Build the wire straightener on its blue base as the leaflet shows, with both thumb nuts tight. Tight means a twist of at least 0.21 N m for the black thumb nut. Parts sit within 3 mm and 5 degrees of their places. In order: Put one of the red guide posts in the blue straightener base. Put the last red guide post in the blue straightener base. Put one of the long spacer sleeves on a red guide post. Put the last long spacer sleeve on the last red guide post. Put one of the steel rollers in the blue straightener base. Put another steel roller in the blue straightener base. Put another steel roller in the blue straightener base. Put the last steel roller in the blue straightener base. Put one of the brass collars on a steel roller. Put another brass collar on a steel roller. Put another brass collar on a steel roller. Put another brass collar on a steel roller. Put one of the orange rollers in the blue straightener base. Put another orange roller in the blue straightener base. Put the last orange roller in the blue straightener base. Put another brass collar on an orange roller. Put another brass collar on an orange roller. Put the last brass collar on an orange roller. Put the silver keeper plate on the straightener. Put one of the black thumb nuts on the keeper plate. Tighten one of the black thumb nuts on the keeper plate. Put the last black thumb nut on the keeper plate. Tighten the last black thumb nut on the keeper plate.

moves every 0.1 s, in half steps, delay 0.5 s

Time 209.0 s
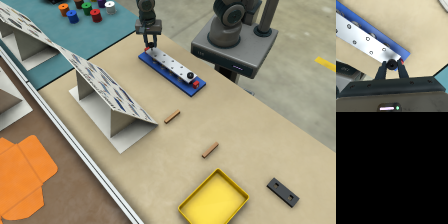C556 R468698481500600500400500510029e530578497

R500510496
R500510496
R500508498
R500506500
hold
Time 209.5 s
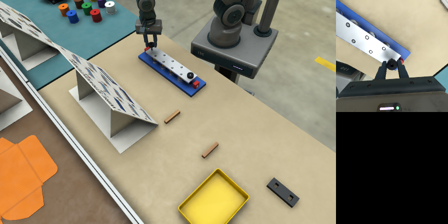C556 R468699482500600500400500510029e529578497

hold
R500500502
hold
hold
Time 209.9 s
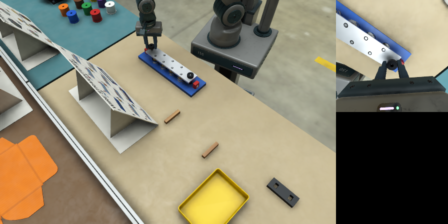C556 R468701482500600500400500510029e528579496

R500502500
R500504498
R500506498
R500506500500506500500
R500504500500544500500
R500504500500584500500
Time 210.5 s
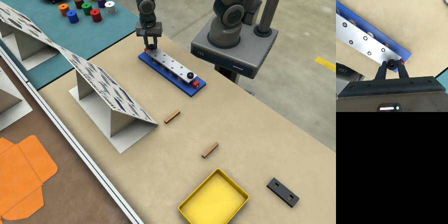C556 R468702482500600500400500510029e528579496

R500504500500604500500
R500504500500608498500
R500504500500610498500
R500504500500610498500
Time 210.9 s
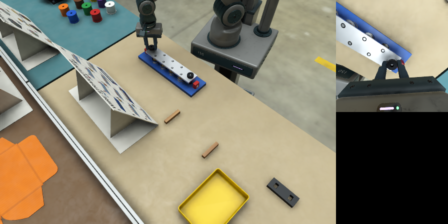C556 R468703482500600500401500514029e527579496

R500504500500610498500
R502504500500610498500
R502504500500610498500
R502504500500610498500
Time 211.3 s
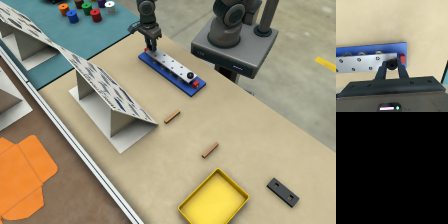C556 R468703482500600500436500577029e527579493

R502504500500610498500
R502504500500610498500
R502506500500608498500
R502506500500610498500
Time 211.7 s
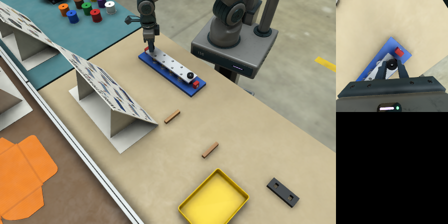C556 R468703482499600500510500600029e528579490

R502506498500610496500
R502506498500610496500
R500506498502610498500
R500506498502610498500
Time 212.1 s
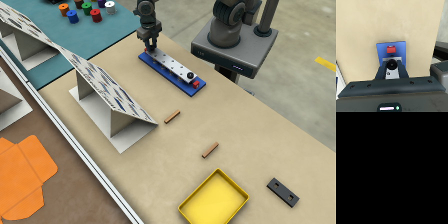C556 R468703482499600500577501563029e529580487

R500506498500608498500
R500506498500608498500
R500506498500610498500
R500506498500610498500
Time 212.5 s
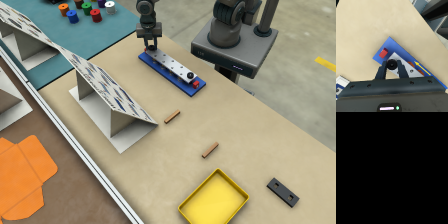C556 R468703482499600500599501490029e530581482

R500506498500610498500
R500508498500602496515e501522444
R500508498500566498511e500520454
Re500512476
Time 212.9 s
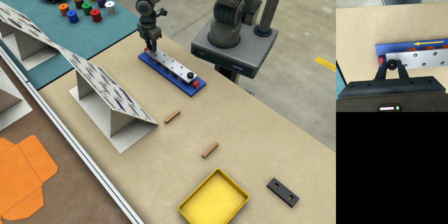C556 R468703482499600500564501423029e531582476

R500500502
R500498502500494500500
R500500498500454500500e498498500
R500500500498412500500
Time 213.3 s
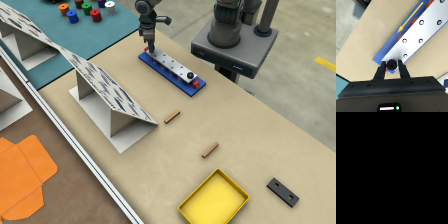C556 R468703482500600500495500400044e532585467

R500500500498390502500
R500498502498384502500
R502498500500384502500
R500498500500384502500
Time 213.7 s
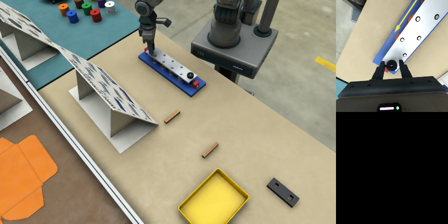C556 R468703482500600500495500400040e532586465

R500498500498386500500
R500498500498386500500
R500500500500384502500
R500500502500384502500
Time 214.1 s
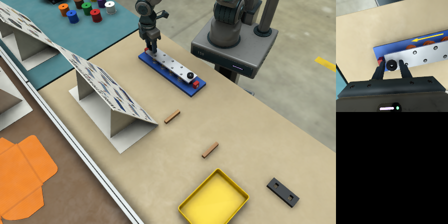C556 R468703482500600500568500427040e531584471

R500500502498386500500
R500498500498386500500
R500498500500384502500
R500500500500384502500
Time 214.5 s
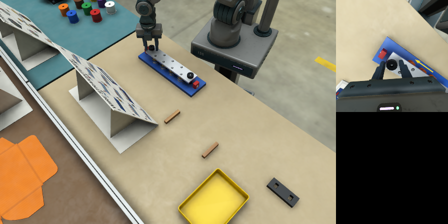C556 R468703482500600500600500501040e530581479

R500500500500386500500
R500500500498386500500
R500500500498384500500
R500500500500384500500
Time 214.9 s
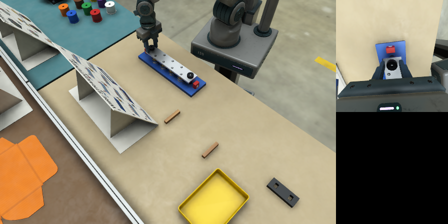C556 R468703482500600500566500575040e529580484

R500498500500386502500
R500498500500386502500
R500500502498386500500
R500500500500384500500
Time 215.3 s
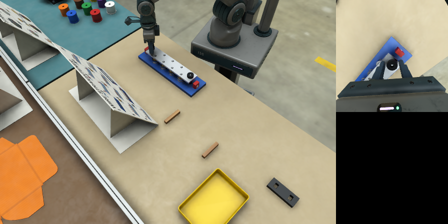C556 R468703482500600500488500599040e528580489

R500500500500384500500
R500500500498384502500
R500500500498386500500
R500500500500386500500
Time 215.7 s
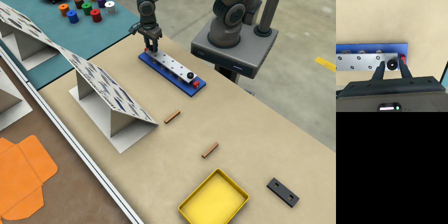C556 R468703482500600500418500558040e527579492

R500498500500384502500
R500498500498384502500
R500500502498386500500
R500500500500394500500
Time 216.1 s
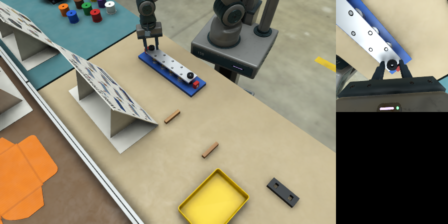C556 R468703482500600500403500478040e526579495

R500500500500430500500
hold
hold
hold
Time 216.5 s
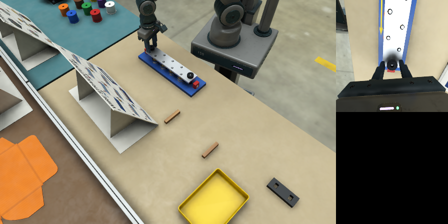C556 R468703482500600500451500413040e526579498

R500500500500500500460
hold
hold
hold
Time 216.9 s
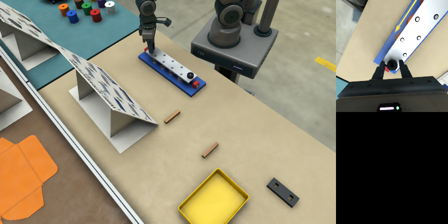C556 R468703482500600500490500400040e525579500

R500500500500526500500
R500500500500570500500
R500500500500602500500
R500500500502614500500
R500500500502616500500
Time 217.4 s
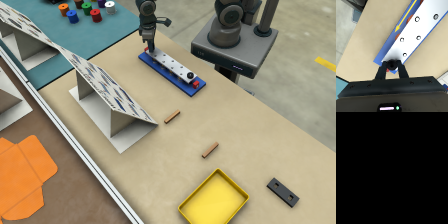C556 R468703482500600500491500400029e525579500

R500500500500616500500
R500500502500616498500
R500500502502614498500
R500500502502614498500
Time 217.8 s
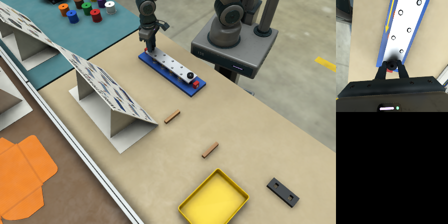C556 R468703482500600500450500413029e526579499

R500500502502616498500
R502500500500616498500
R502502500500616498500
R502502500500616496500
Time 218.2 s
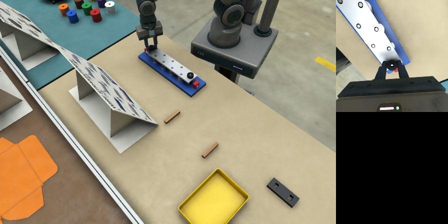C556 R468703482500600500402499479029e526579496

R502502500500614496500
R502502500500614498500
R502502500500616498500
R502502500500616498500
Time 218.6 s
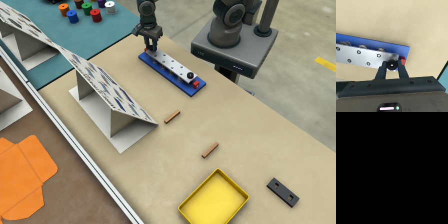C556 R468703482499600500419499559029e527579493

R502502500500616498500
R502502498500616498500
R502502498500616498500
R502502498500614498500
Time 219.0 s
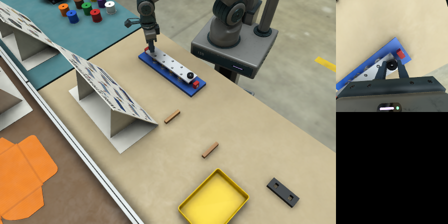C556 R468703482499600500489500599029e528580489

R502502498500614498500
R502502498500614498500
R502502498500616496500
R502504498500616496500
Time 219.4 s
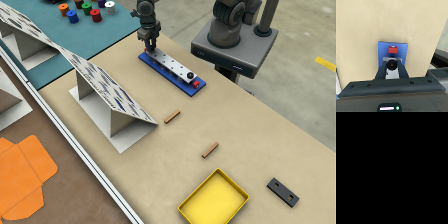C556 R468703482499600500567500574029e529580485

R500504498500616496500
R500504498500614498500
R500504498502614498500
R500504498502616496500
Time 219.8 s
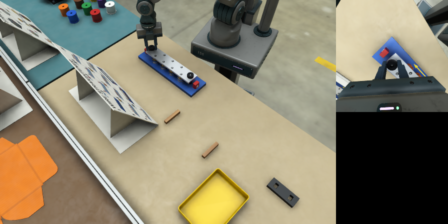C556 R468703482499600500600501500029e530581480

R500504498500616496500
R500504498500590498515e503524449
R500504498500546500511
hold
